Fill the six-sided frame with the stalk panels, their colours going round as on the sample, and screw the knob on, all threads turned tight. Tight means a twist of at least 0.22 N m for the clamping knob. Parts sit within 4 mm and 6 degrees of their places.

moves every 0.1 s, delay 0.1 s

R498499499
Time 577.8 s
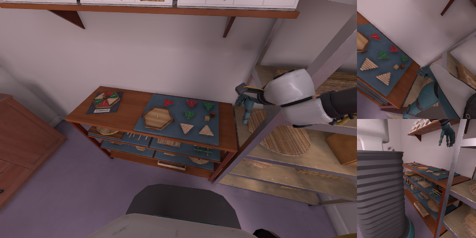C550 R563594340500600500511500599096t515488623i521606624m504606625r487607622l472604602e590493261

B502503505
B506510517
B512520532
R495499504 B517530547
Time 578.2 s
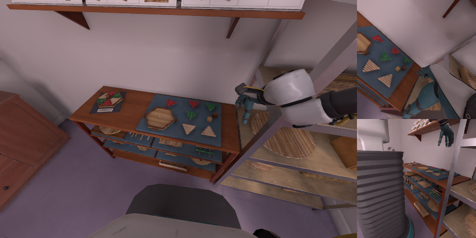C550 R562594341499600501511499599096t515488623i521606624m504606625r487607622l472604602e589493261

B522539560
B524544569
B525546572
B524545570
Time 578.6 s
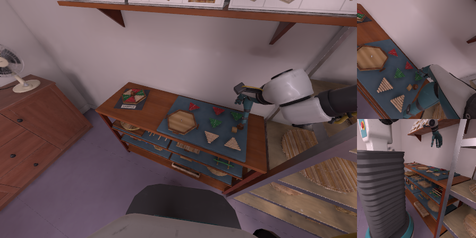C550 R562595340500600500511500599096t515488623i521606624m504606625r487607622l472604602e590492257

B522541565
B519534554
B515526542
B509516526
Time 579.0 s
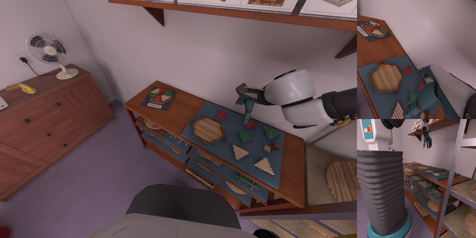C550 R564594339500600500511500599096t515488623i521606624m504606625r487607622l472604602e593493257

hold
hold
hold
hold
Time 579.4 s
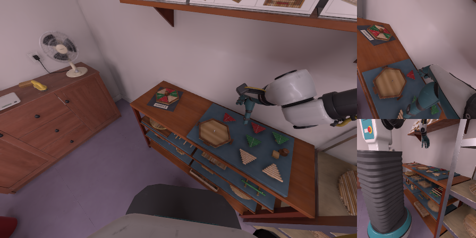C550 R564594340500600500511500599096t515488623i521606624m504606625r487607622l472604602e591494260

hold
hold
hold
hold
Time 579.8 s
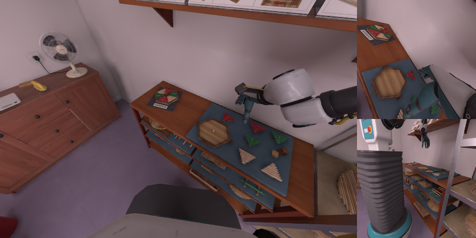C550 R563594340500600500511500599096t515488623i521606624m504606625r487607622l472604602e589493261

hold
hold
Ri499500500m500490500r500497501
Ri497500500m500466493r500476499l501488505
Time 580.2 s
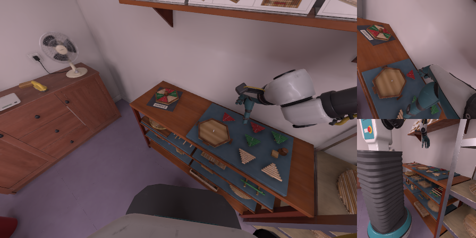C550 R563595340499600500511500599096t515488623i521606624m504606625r487607622l472604602e590493261

Ri495500500m501445471r501442481l504457504
Ri495500500m502450457r502439455l507437481
Rm502472461r503461449l506449456
Rm501491479l503476456
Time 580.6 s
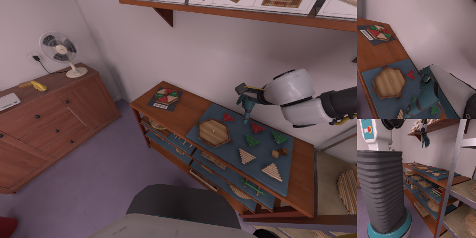C550 R563594340500600500511500599074t515488623i516605624m505548591r489544592l477549597e590493261

Rm501497492l500498475
Rm500500494l500501494
Rr500500496l500501497
R501499499t500508502i500490502
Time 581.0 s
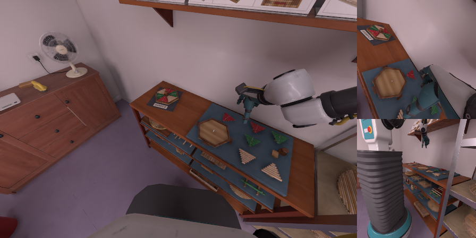C550 R563594340500600500511500599072t515488623i515605624m506543576r490540569l478538562e590493261

R508498498501503500500t500512502
R519497497501505501500t500508501i500491501
R531497494502508501500t500504500i500496500
R539499492502509501500t500502500
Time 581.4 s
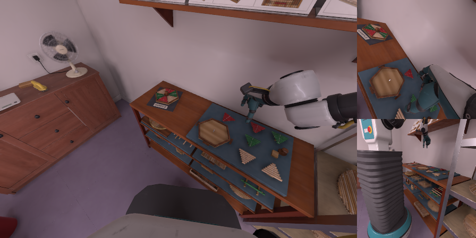C550 R569594340499600501515499599057t515498625i515595626m506544574r490540566l478539560e594496258

R540501490501508501500t500505501i500494501l501500499
R538502490500507501500t499500500i500499500
R537504491499506501500t500504500i500494500
R536505492499505501500t500513500i500486500m500500497r500501498l500500498
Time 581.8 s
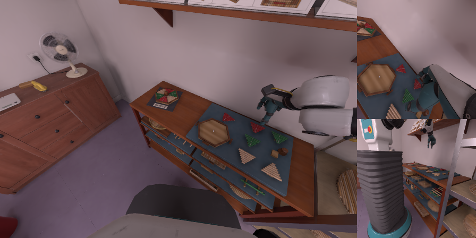C550 R585595336496600503526498596052t515500625i515591626m506544574r490540566l479539559e611511246

R535507494499504501500t500498500i500503500m500499500r500500499l500500499
R535508495499503502500t500496499m500500501r500500501l500500501
R535510497500502502500m500500502
R535511499501502501500l500500501
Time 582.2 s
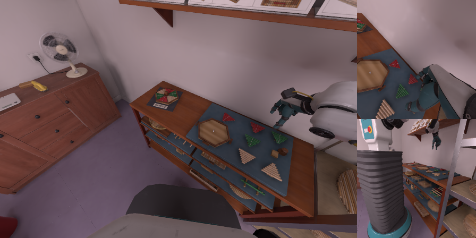C550 R599599334493600502531500595052t515501625i515592626m506543574r490540565l479539559e621532235

R536513501501502501500
R534514503
R526512504501501501500e497551498
R518509504e498522499
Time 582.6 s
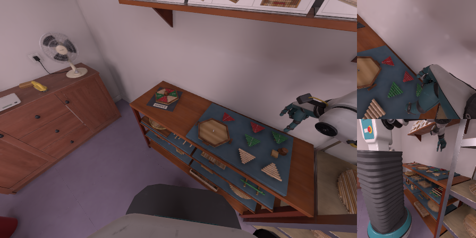C550 R613604335492600503533500594054t515500624i515593626m506544574r490540566l479539560e624557229

R514506503501501500500e499515501
R514506503e494531503
R513507504501501500500
R520515507501502500500
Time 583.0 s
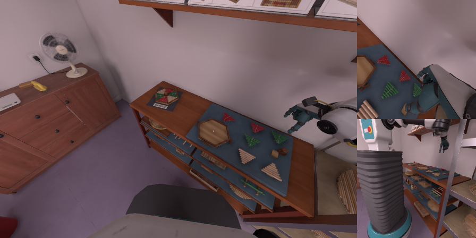C550 R620608336491599505534499594054t515500624i515593626m506544574r490540566l479539560e623567229

R533522509501503500500
R538531512501504500500
R540536513500505499500
R534540513498506498500
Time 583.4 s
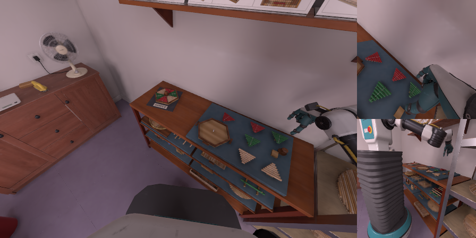C550 R633618340490599506538498593054t515500624i515593626m506544574r490540566l479539560e617587235

R531541513497506498500
R526542512497507497500
R523541512496507496500
R519539511496508496500
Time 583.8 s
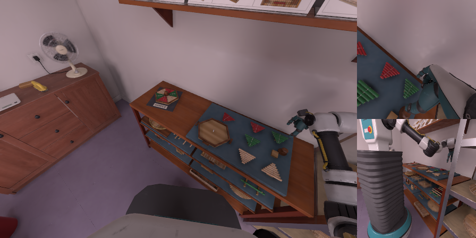C550 R645635345492600503545501589054t515500624i515593626m506544574r490540566l479539560e606602248

R517537511496509495500
R514530510498508495500
R511521510500508495500
R508509506502506496500
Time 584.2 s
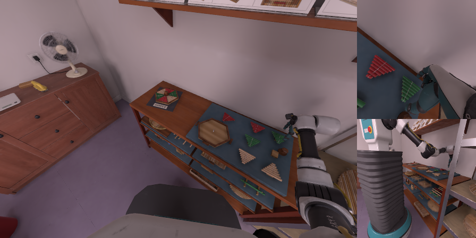C550 R652650349497600498554503584054t515500624i515593626m506544574r490540566l479539560e597607261

hold
hold
hold
hold
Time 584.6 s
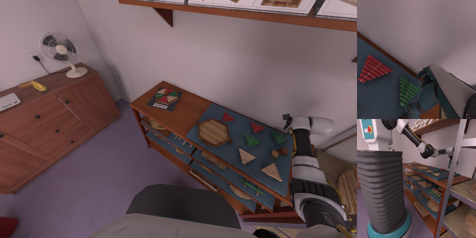C550 R653651351499600500558500582054t515500624i515593626m506544574r490540566l479539560e595608264

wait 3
R498497499
R498496498
hold
R499497499
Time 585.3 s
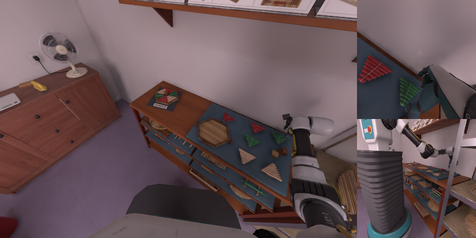C550 R653651351500600500558500582054t515500624i515593626m506544574r490540566l479539560e595608263

hold
hold
R499511498t500496500i500504499
R499525497500501499500t500494500i500506500
